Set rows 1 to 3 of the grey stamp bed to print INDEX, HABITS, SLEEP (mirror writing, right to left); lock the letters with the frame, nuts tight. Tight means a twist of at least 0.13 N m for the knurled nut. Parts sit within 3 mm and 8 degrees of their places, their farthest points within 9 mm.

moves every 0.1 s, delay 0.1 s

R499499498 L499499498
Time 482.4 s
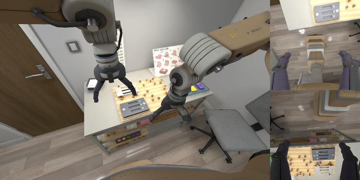C547 R535603304500600500402500478126t500426646i500574647e584513312 L480573310500600500598500522126t500575646i500426647e439494272 E487547

R499501498e502515504 L499502498
R499507499e503536508 L499508498e501509500
R500512499e502540507 L499512498e501514500
R500512499e501527503 L499512498e501514500
R499506498e499511501 L499506498e501508499
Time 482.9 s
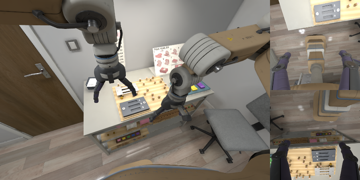C547 R535603304500600499402500478126t500426646i500574647e585521314 L480573309500600500598500522126t500575646i500426647e439493272 E487547

hold
hold
hold
hold
B500500501
B500498505
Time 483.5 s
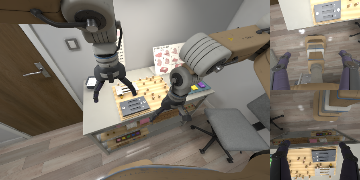C547 R535603304500600500402500478126t500426646i500574647e585522314 L480573309500600500598500522126t500575646i500426647e439494271 E487547

B500496512
B499493520
B499491528
B499489534
B499487541
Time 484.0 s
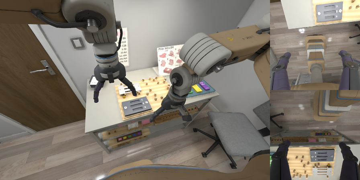C547 R535603304500600500402500478126t500426646i500574647e585522314 L481573309500600500598500522126t500575646i500426647e440494271 E487547

B498485547
B498482554
B499481558
B499479564
B498477568
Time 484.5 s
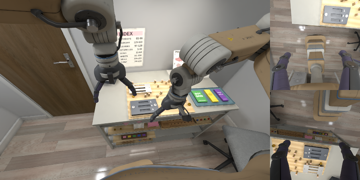C547 R535603304500600500402500478126t500426646i500574647e585522314 L481573309500600500598500522126t500575646i500426647e439494272 E487547

B498476573
B499475577
B499474579
B499473581
B499473582
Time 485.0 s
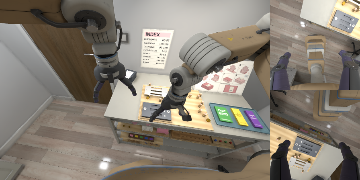C547 R535603304500600500402500478126t500426646i500574647e583522317 L480573310500600500598500522126t500575646i500426647e439494270 E487547

B498473582
B498473583
B499473583
B499473581
B498474580
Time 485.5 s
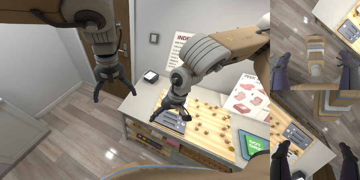C547 R535603304500600500402500478126t500426646i500574647e584522314 L480573309500600500598500522126t500575646i500426647e439494272 E487547

B498475577
B499476573
B499477570
B499478567
B499480560
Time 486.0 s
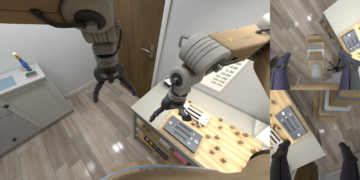C547 R535603304500600500402500478126t500426646i500574647e583522316 L480573310500600500598500522126t500575646i500426647e439494270 E487547

B498481556
B498484549
B499486543
B499488536
B499490530
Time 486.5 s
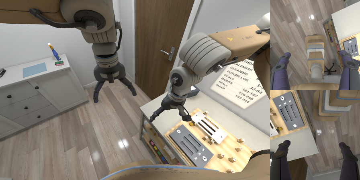C547 R535603304500600500402500478126t500426646i500574647e584522314 L480573309500600500598500522126t500575646i500426647e439494272 E487547

B499492523
B500495516
B500498508
hold
hold
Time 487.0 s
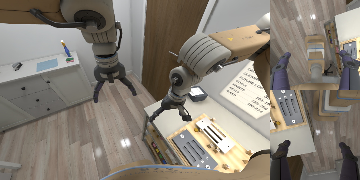C547 R535603304500600500402500478126t500426646i500574647e584522314 L480573309500600500598500522126t500575646i500426647e439494271 E487547

hold
hold
E498500
E482501
E454503
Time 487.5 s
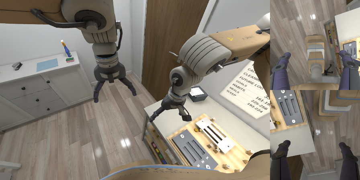C547 R535603304500600500402500478126t500426646i500574647e584522314 L480573309500600500598500522126t500575646i500426647e439494271 E487547

E420506
E391508
E376509
E377509
E394508
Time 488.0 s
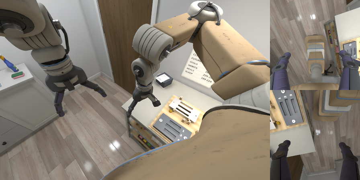C549 R501602312500600500420500440126t500426646i500574647e542522342 L449572295500600500580500560126t500575646i500426647e427493244 E463548

E426505
hold
hold
hold
hold
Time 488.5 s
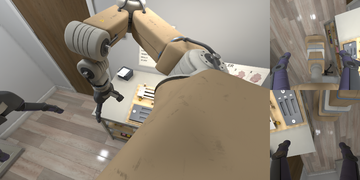C550 R469602307500600500449500414126t500426646i500574647e495521350 L427572272500600500551500586126t500575646i500426647e427492215 E440550

hold
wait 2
R500499500t500512500i500488500
R499500504500499500500e505496502
R497502513500497500500t500511500i500489500e510492503
R494504523500495500500t500507499i500490499e515489505
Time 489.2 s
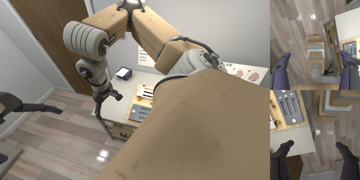C550 R468602309500600500451500413110t500436646i500563647e496520351 L427572271500600500550500586126t500575646i500426647e427492215 E440550

R493506536500493500500t500506500i500489500e521490508
R495508547500491500500t500505500i500489500e526491510
R499509554500491501500t500506500i500488500e529499512
R504510557501492501500t500507500i500489500e529508514
R512510558501492501500t500508500i500489500e531510513
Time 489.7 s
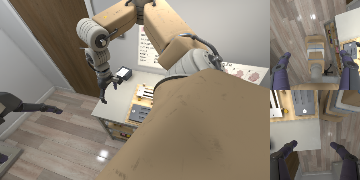C550 R467608337500600499465499406082t500447646i500546647e512517357 L427572271500600500550500586126t500575646i500426647e427492215 E440550

R519510555501493500500t500508500i500488500
R526510553501493500500t500508500i500488500
R532510549501494500500t500508500i500488500
R537509544502495500500t500508500i500488500
R543509541502496500500t500511500i500487500
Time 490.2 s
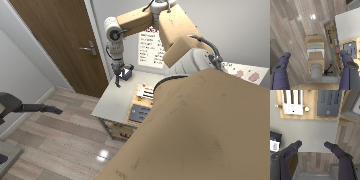C550 R479614363500600499475499403056t500458646i500531647e526522361 L427572271500600500550500586126t500575646i500426647e427492215 E440550

R549509535501497500500t500512500i500489500
R552509528501497500500t500512500i500494500
R556510521t500512500i500496500
R557510514501499500500t500503499i500494498
R558510506t500512496i500480492
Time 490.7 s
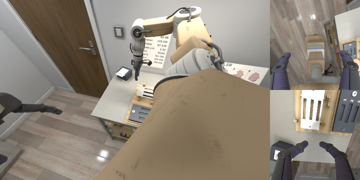C550 R507620380499600499480499402027t500475646i500519647e550531360 L427572271500600500550500586126t500575646i500426647e426492214 E440550

R558509499t500504499i500495498
R558509491t500514496i500486494e544519477
R559510484501501499500t500500502i500511504e544504473
R557509478501502499500e542492469
R554509471500503499500e538485467
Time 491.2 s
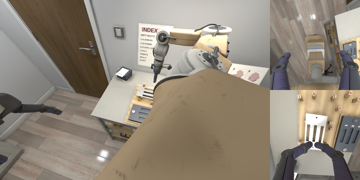C550 R541627375499600500479500402013t500483645i500512645e581541344 L427572271500600500550500586126t500575646i500426647e426493214 E440550

R550509464500504499500e532478465
R544509459500504500500e529480464
R539510453500505500500e528487460
R534511449500506500500e525493458
R526510448500507500500e520499459
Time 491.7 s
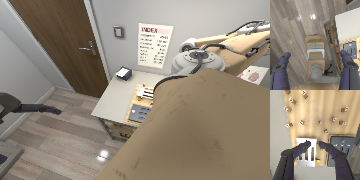C550 R563633356500600500471500404020t500482646i500518646e595533327 L426572271500600500550500586126t500575646i500426647e426493215 E440550

R520510449500507500500
R512508457500506500500e509495473
R506505469499504500500e503487489
R504502481499503500500e499487499
R502501490e499492501
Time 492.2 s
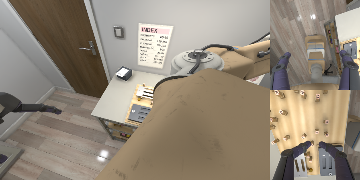C550 R571637334500600500461500408020t500482646i500518646e602529310 L426572271500600500550500586126t500575646i500426647e426493215 E440550

Re499498502
hold
hold
hold
R500498498
R500497498
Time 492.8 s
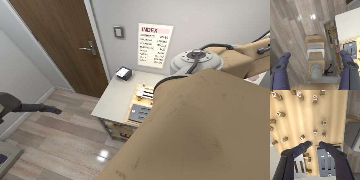C550 R571637333500600500461500408020t500482646i500518646e602528311 L426572271500600500550500586126t500575646i500426647e426493215 E440550

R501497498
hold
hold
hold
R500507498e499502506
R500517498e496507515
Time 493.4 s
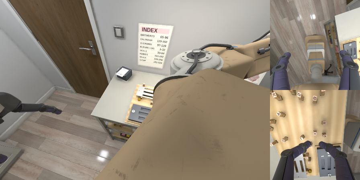C550 R571637333500600500460500408020t500482646i500518646e601528311 L426572271500600500550500586126t500575646i500426647e426493215 E440550

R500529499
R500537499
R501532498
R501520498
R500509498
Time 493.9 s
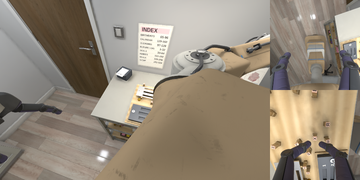C550 R571653332500600500461500408020t500482646i500518646e600537317 L426572271500600500550500586126t500575646i500426647e426493215 E440550

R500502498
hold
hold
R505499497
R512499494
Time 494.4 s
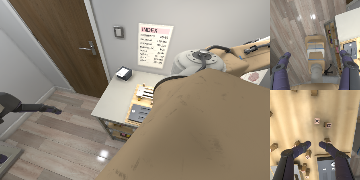C550 R571656332500600500461500408020t500482646i500518646e600540317 L426572271500600500550500586126t500575646i500426647e426493215 E440550

R523499488
R531500483501499501500e510494472
R527500485e508497472
R516499490e505500483
R507499495e502501493
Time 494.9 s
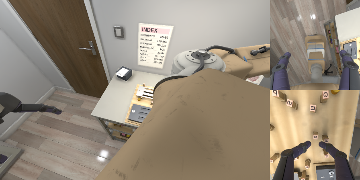C550 R582656327500600500461500408020t500482646i500518646e603537307 L426572271500600500550500586126t500575646i500426647e426493215 E440550

Re501501499
hold
hold
R500501499e500505498
R501504499e501510494
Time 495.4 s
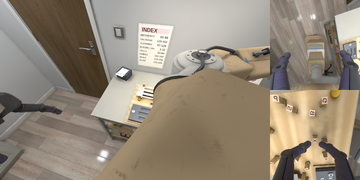C550 R584657326500600500461500408020t500482646i500518646e604537305 L426572271500600500550500586126t500575646i500426647e426493215 E440550

R501508499e501516491
R501509498e501517489
R500507498e500514492
R500504499e499510497
Re499506499
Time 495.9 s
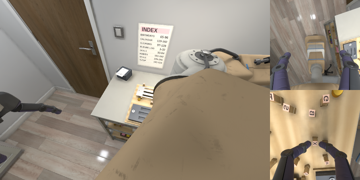C550 R584661326500600501461500408020t500482646i500518646e604544300 L426572271500600500550500586126t500575646i500426647e426493215 E440550

R500499499
R500499499500501500500
hold
hold
Rt500505500i500495500
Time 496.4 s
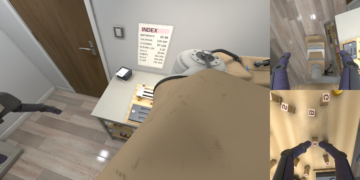C550 R584661326500600500461500408020t500482646i500518646e604546299 L426572271500600500550500586126t500575646i500426647e426493215 E440550

R500499498
Rt500505500
R500498500t500505500i500495500
R496492504500499500500t500503499i500496498
R488484510t500507497i500488495e498485521
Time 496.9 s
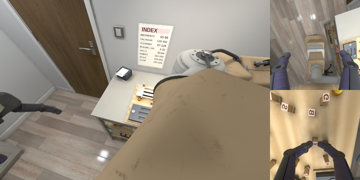C550 R584661326500600500461500408011t500487647i500514647e604545300 L426572271500600500550500586126t500575646i500426647e426493215 E440550

R473476522500498500500t500511494i500481491e494484535
R457472532500497500500t500512494e488489545
R447481532499497500500t500509497i500488495e482501552
R442492529500497500500t500499503i500503504e473511557
R440498522500496500500t500499503i500502504e466514557
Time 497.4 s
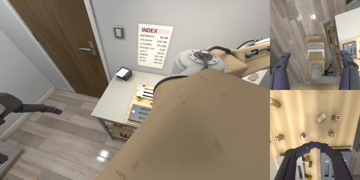C550 R564651340500600500465500406000t500493644i500505643e599541318 L426572271500600500550500586126t500575646i500426647e426493215 E440550

R439499514500496500500t500502502i500500503e453503563
R439501506501497500500t500501500i500499500e437494566
R454501498500498500500t500508497i500490496e449495546
R480500496t500513494i500482491
hold
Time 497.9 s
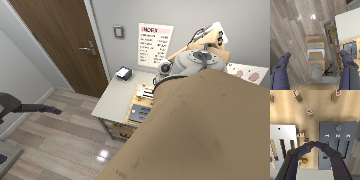C550 R536652345500600500470500404000t500493646i500506646e575542349 L427572271500600500550500586126t500575646i500426647e426493214 E440550

Rt500505498i500493497
R501498499t500502498i500496498
hold
Ri500496498
hold
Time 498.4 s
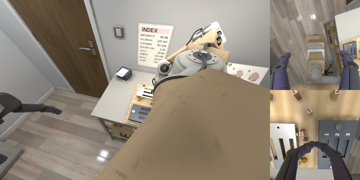C550 R535652345500600500470500405000t500493646i500506646e573542350 L426572271500600500550500586126t500575646i500426647e426493215 E440550

Rt500503499
hold
R505498497499502498500t500499499i500501499
R511498496496506496500t500491500i500509500
R522498493492512491500t500486500i500515501
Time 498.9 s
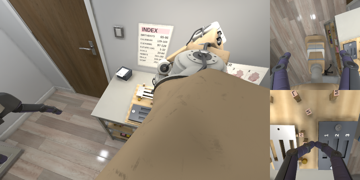C550 R537652345502600499468499405000t500492645i500507646e573542350 L427572271500600500550500586126t500575646i500426647e426493215 E440550

R534498489488518486500t500487501i500514501e491497507
R539498488486521484500e490497507
R541498487486521484500e491501506
R542498487486521483500i500501500e490503506
R543498487485521483500t500501500
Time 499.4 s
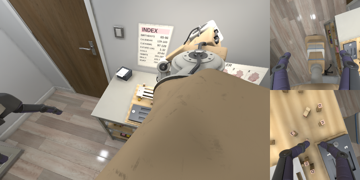C550 R557652339522593471436491424027t500478646i500521647e571541352 L427572271500600500550500586126t500575646i500426647e426493215 E440550

R542498488485522483500i500499500
R542499488486522483500
R535501489488518486500e481518506
R527502491491514489500e485521504
R515501494495507494500
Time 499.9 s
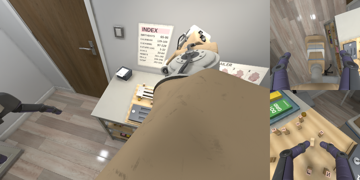C550 R578651332529574439411498455025t500479646i500520647e563546356 L427572271500600500550500586126t500575646i500426647e426492215 E440550

R506500496498502498500
R501499498
hold
R500498499500500500500
R500499499497500499500
R500500499493500497500
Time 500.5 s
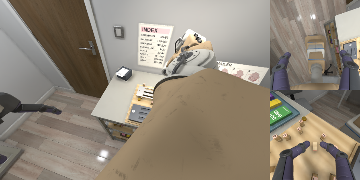C550 R580652331529570435409500459025t500479646i500520647e560550356 L427572271500600500550500586126t500575646i500426647e426493215 E440550

R500503500490500495500
R500507500490501495500
R499517499493501497500e471544489
R499525498e477544485
R500524497e484536484
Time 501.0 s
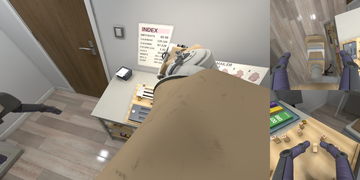C550 R580656332532558425408500460025t500479646i500520647e547566355 L427572271500600500550500586126t500575646i500426647e426493214 E440550

R501517498501499500500
R501513499
R501511499
R500508499
R500504499
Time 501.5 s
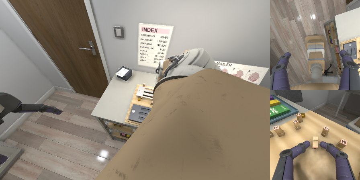C550 R580667331533557425409499460025t500479646i500520647e541581348 L427572271500600500550500586126t500575646i500426647e426493215 E440550

R500501498
hold
hold
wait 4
R501497498
hold
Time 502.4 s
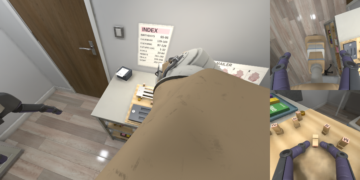C550 R580668331533557425409500460025t500479646i500520647e541582347 L427572271500600500550500586126t500575646i500426647e426493215 E440550

hold
hold
Rt500505500i500495500
hold
Rt500505500i500495500
Rt500505500i500495500
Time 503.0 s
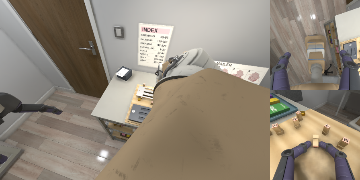C550 R580668331533557425409500460016t500484646i500516647e541582347 L427572271500600500550500586126t500575646i500426647e426493215 E440550

Rt500505500i500495500
Rt500505500i500494500
Rt500504498i500493497
Rt500508495i500486493
Rt500513493i500480489
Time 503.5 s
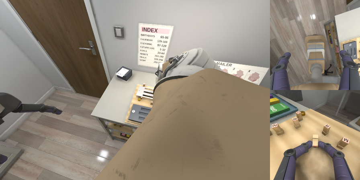C550 R580668331533557425409500460011t500486647i500514647e541582347 L427572271500600500550500586126t500575646i500426647e426493215 E440550

Ri500481491
hold
Rt500513495
R500496498
R500491498
R500481498
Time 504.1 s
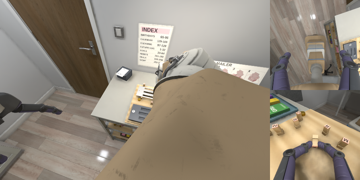C550 R580667331533557425409500459010t500487646i500513646e541581348 L427572271500600500550500586126t500575646i500426647e426493215 E440550

R500467498
R500462497501498503500
R501467496503493509500
R502476496506487517500
R502488496509481525500
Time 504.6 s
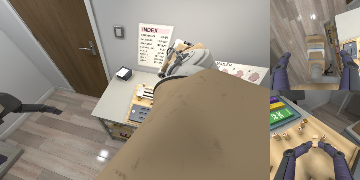C550 R580652331533564430412493452010t500487646i500513646e553559356 L427572271500600500550500586126t500575646i500426647e426493214 E440550

R501494496511478530500
R501496496511477531500
R501497496512477532500
R502497497512477532500e528469479
R503497497512477531500
